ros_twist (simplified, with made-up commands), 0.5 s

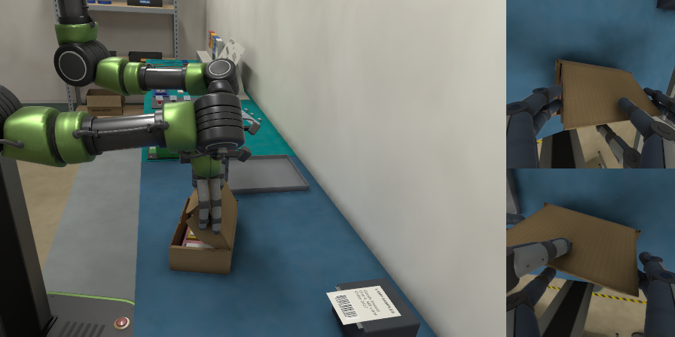R 431 -45 133, -8 18 -98, 38 -91 -20, 112, tips 0 -60 145, 12 76 146, -12 63 146. L 455 42 138, 5 -36 -93, 12 -92 36, 81, tips 0 50 146, 12 -49 146, -12 -49 147. Base. Camera 551 -701 543, -3 89 -45, 100 7 7

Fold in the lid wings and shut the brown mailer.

right_twist: {linear: {x: -0.017, y: -0.012, z: -0.022}, angular: {x: 0.14, y: 0.02, z: -0.28}}
right_gripper: {position: 0.114}
right_thumb: {thumb_x: 0.000, thumb_y: -0.006, thumb_z: 0.000}
right_index: {index_x: 0.000, index_y: 0.000, index_z: 0.000}
right_middle: {middle_x: 0.000, middle_y: 0.013, middle_z: -0.002}
left_twist: {linear: {x: -0.016, y: 0.017, z: -0.011}, angular: {x: -0.03, y: 0.01, z: 0.13}}
left_gripper: {position: 0.079}
left_thumb: {thumb_x: 0.000, thumb_y: 0.000, thumb_z: 0.000}
left_index: {index_x: 0.000, index_y: 0.000, index_z: 0.000}
left_middle: {middle_x: 0.000, middle_y: 0.000, middle_z: 0.000}
cmd_vel: {linear: {x: 0.000, y: 0.000}, angular: {z: 0.000}}
